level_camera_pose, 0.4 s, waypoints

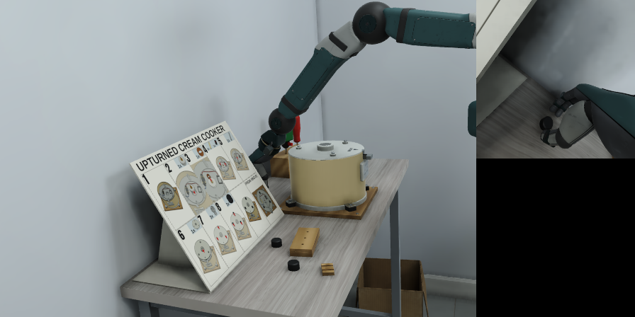R 7 470 1407, 6 100 -4, -85 7 53, 38, tips 15 20 124, 24 73 126, 6 74 125. Base. Camera 499, -2 25 97, 100 10 0
R502617602506600496415507553038t500500500i500500500m500500500 B500500500

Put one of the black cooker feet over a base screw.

R502621602506600496415507553038m500499500
